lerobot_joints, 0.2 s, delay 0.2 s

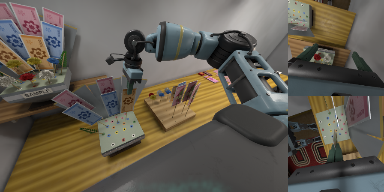R joints 118 38 -97 101 -67 81 -26, 437 -127 369, 0 22 -98, 100 -3 -1, 0. L joints 138 35 -107 53 -68 115 -162, 500 359 571, 0 1 -100, 1 100 1, 110. Torso joints 517. Base. Head -26 41. Camera 88 -36 649, 68 -33 -66, -43 -90 0
{"right_j1.pos": 117.8, "right_j2.pos": 37.7, "right_j3.pos": -97.2, "right_j4.pos": 101.0, "right_j5.pos": -67.4, "right_j6.pos": 81.0, "right_j7.pos": -26.1, "right_grip.pos": 0, "left_j1.pos": 137.8, "left_j2.pos": 34.6, "left_j3.pos": -106.9, "left_j4.pos": 52.9, "left_j5.pos": -67.9, "left_j6.pos": 115.2, "left_j7.pos": -162.2, "left_grip.pos": 100, "t1.pos": 516.6, "forward.pos": 0.0, "left.pos": 0.0, "turn_left.pos": 0.0, "pan.pos": -25.7, "tilt.pos": 41.3}

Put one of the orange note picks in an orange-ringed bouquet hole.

{"right_j1.pos": 116.9, "right_j2.pos": 36.3, "right_j3.pos": -97.3, "right_j4.pos": 100.5, "right_j5.pos": -68.0, "right_j6.pos": 80.2, "right_j7.pos": -26.5, "right_grip.pos": 0, "left_j1.pos": 137.8, "left_j2.pos": 34.6, "left_j3.pos": -106.9, "left_j4.pos": 52.9, "left_j5.pos": -67.9, "left_j6.pos": 115.2, "left_j7.pos": -162.2, "left_grip.pos": 100, "t1.pos": 516.6, "forward.pos": 0.0, "left.pos": -0.1, "turn_left.pos": 0.0, "pan.pos": -25.7, "tilt.pos": 41.3}
